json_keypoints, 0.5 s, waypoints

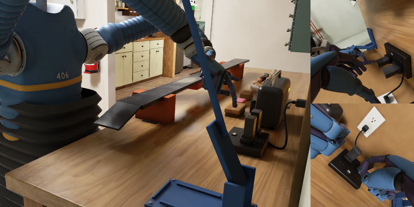R 660 84 125, 0 0 -100, 100 0 0, 0, tips 35 90 107, 30 118 141, 5 31 68, -8 28 61. L 679 241 172, 90 -20 -38, 19 98 -8, 75, tips 15 3 142, 23 -87 142, 6 -87 142, -10 -87 137. Camera 946 -776 363, -47 84 -27, 87 49 3
{"right": {"points": [660.6, 84.9, 245.1, 650.4, 84.4, 125.1, 670.4, 84.4, 125.1], "thumb": [34.9, 89.7, 107.1], "index": [29.7, 118.3, 141.5], "middle": [5.3, 30.8, 67.7], "ring": [-8.4, 28.5, 61.4]}, "left": {"points": [570.4, 265.1, 217.1, 687.6, 287.3, 167.8, 669.9, 194.2, 175.5], "thumb": [14.9, 3.5, 142.0], "index": [23.1, -86.5, 142.4], "middle": [5.9, -86.6, 142.1], "ring": [-10.3, -87.2, 137.4]}}

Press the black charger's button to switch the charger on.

{"right": {"points": [669.7, 86.2, 163.6, 659.9, 86.5, 43.6, 679.9, 86.6, 43.6], "thumb": [34.7, 89.5, 106.7], "index": [29.8, 118.3, 141.5], "middle": [5.2, 30.1, 67.6], "ring": [-8.3, 28.5, 61.2]}, "left": {"points": [571.2, 265.1, 216.7, 688.4, 287.3, 167.4, 670.8, 194.3, 175.1], "thumb": [15.0, 3.4, 141.8], "index": [23.1, -86.7, 142.4], "middle": [5.9, -86.1, 142.4], "ring": [-10.3, -86.8, 137.5]}}
